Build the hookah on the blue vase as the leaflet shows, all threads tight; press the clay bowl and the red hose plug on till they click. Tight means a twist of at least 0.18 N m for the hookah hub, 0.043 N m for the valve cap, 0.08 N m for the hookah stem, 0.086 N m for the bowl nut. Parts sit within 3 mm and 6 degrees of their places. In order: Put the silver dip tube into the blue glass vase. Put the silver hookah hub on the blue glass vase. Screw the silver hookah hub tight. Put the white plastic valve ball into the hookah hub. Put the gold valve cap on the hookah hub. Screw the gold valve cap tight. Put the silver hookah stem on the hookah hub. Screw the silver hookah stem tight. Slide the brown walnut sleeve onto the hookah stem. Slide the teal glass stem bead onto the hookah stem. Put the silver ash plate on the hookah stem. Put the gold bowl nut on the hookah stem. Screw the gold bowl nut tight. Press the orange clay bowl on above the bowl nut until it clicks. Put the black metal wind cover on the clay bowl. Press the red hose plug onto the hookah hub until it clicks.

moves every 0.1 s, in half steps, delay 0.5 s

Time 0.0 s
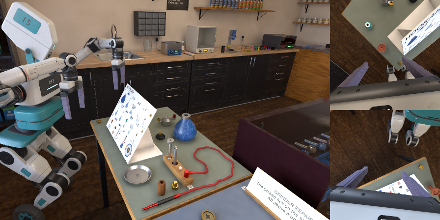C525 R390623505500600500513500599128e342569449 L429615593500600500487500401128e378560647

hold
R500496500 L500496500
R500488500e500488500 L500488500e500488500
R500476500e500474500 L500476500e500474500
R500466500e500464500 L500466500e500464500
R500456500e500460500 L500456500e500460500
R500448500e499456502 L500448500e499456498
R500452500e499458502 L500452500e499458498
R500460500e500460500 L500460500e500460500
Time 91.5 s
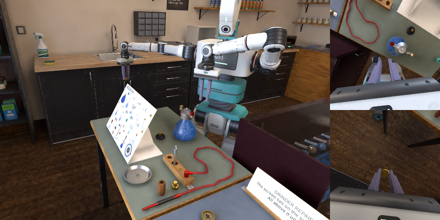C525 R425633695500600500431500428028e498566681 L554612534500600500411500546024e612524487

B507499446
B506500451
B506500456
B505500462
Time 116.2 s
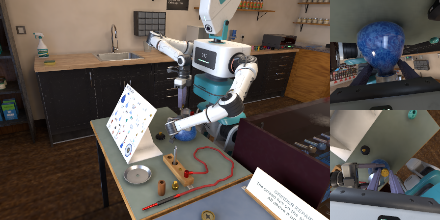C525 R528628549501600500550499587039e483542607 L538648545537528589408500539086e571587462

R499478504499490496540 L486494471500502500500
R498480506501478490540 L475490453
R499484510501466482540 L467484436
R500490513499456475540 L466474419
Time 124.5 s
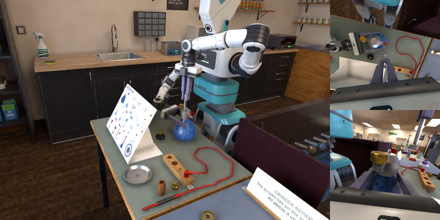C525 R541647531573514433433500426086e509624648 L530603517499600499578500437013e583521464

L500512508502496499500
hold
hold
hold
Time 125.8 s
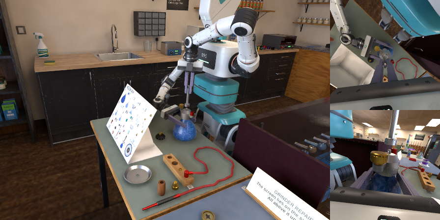C525 R541647531573514433433500426086e509624648 L534603537500600501599500484013e575508479

L500518500
L501514498500500500500
R499506502500500500500
hold
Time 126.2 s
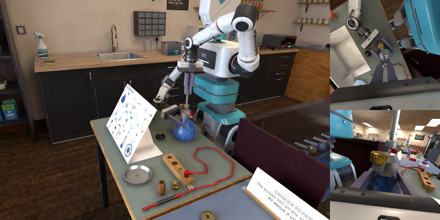C525 R541647531573514433433500426086e509624648 L534604536499600500598501521013e576504483

hold
L501502498
L501488498500502500500
L500468500500516500500
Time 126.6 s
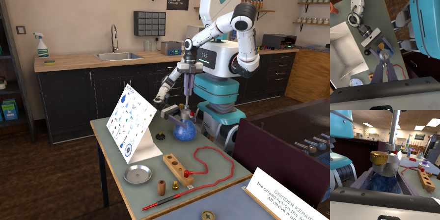C525 R541647531573514433433500426086e509624647 L534605537499600500596501526013e575504484

L499458502500532500500
L500470500500550500500
L500488500501560498500
L498502499498556499500
L498510499498544499500
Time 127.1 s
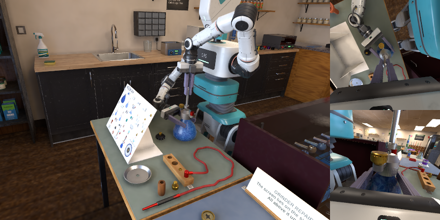C525 R541647531573514433433500426086e509624648 L534604536500600500597500525013e576504483

L500518500500528500500
L500520500502512501500
L500514500
L500504500500500500500
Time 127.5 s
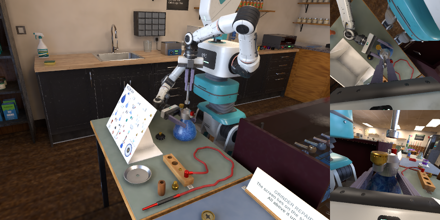C525 R541647531573514433433500426086e509624648 L534599536500600500599500486013e577507480

hold
hold
L500500500500490500500
L500502500500478500500e505488512
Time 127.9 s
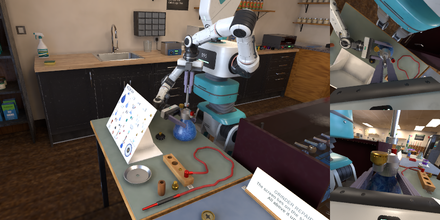C525 R541647531573514433433500426086e509624648 L534602536500600500595500469013e574510478

L500502500500464500500
L500502500500454500500
L500504500500448500500
L500506500500450500500
L501510498500462500500
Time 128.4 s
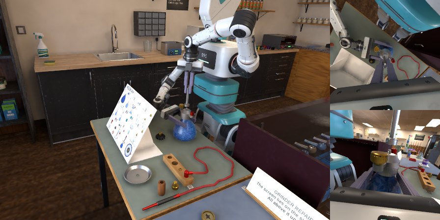C525 R541647531573514433433500426086e509624648 L534602536500600500596500472013e574510478

L502512501500474500500
L502516501
L500516500
L500510500502500501500
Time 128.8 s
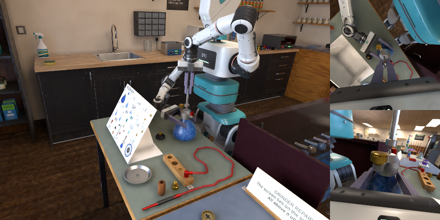C525 R541647531573514433433500426086e509624648 L534603537500600500600500504013e575506481

L500504500
hold
hold
L498504499500546500500
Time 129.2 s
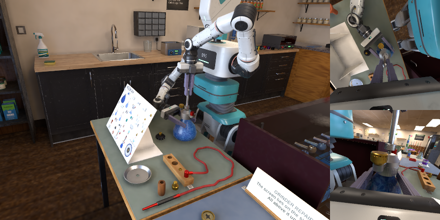C525 R541647531573514433433500426086e509624648 L534606537500600500597500525013e575504484

L498504499501590498500
L498504499502606499500
L500504500502608499500
L500504500502608499500e487536475
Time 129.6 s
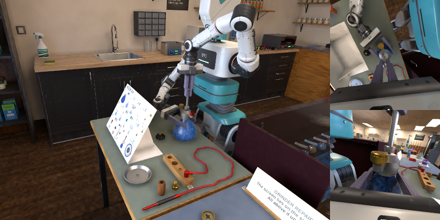C525 R541647531573514433433500426086e509624648 L534607537500600500597500526013e575505484

L500504500502608499500
L500504500501608498500
L500504500501608498500
L500504500501608498500e486534483
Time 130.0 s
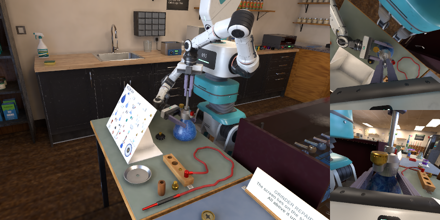C525 R541647531573514433433500426086e509624648 L534607537500600500593500464013e572510479

L500504500501608498500
L500504500501608498500
L500504500501608498500e484532491
L500504500499608498500
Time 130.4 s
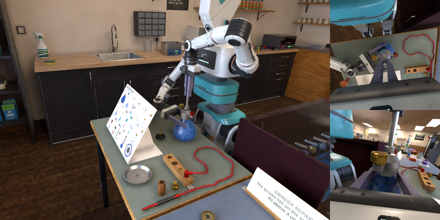C525 R541647531573514433433500426086e509625648 L534607537500600500538500407013e569517474

L500504500499608498500
L501504498499608498500e487526496
L501504498499608498500
L501504498499610498500
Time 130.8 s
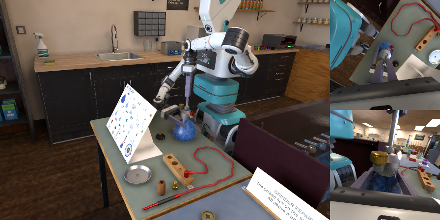C525 R541647531573514433433500426086e509625648 L534607537500600500459500409013e567525471

L501504498499610498500e488522498
L501504498498608499500
L501502498498608499500
L499502498498608499500
